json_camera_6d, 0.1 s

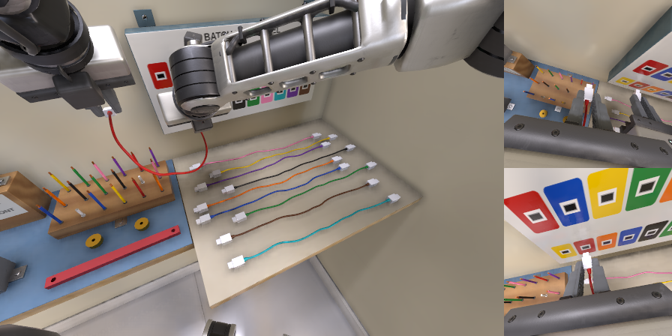R -127 -114 428, -32 -6 95, 91 -29 29, 15. L -233 -98 311, -29 20 94, 87 -34 35, 15. Base. Head 9 46. Camera 396, 0 -70 -71
{"right": {"position": [-0.127, -0.114, 0.428], "rotation": [-0.262, -0.954, -0.144, 0.911, -0.294, 0.289], "gripper": 0.015}, "left": {"position": [-0.233, -0.098, 0.311], "rotation": [-0.387, -0.919, 0.074, 0.875, -0.340, 0.345], "gripper": 0.015}, "base": [0.000, 0.000, 0.000], "head": [0.153, 0.796]}

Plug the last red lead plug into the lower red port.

{"right": {"position": [-0.128, -0.117, 0.431], "rotation": [-0.262, -0.954, -0.144, 0.911, -0.294, 0.289], "gripper": 0.000}, "left": {"position": [-0.233, -0.098, 0.311], "rotation": [-0.387, -0.919, 0.074, 0.874, -0.341, 0.345], "gripper": 0.000}, "base": [0.000, 0.000, 0.000], "head": [0.151, 0.793]}
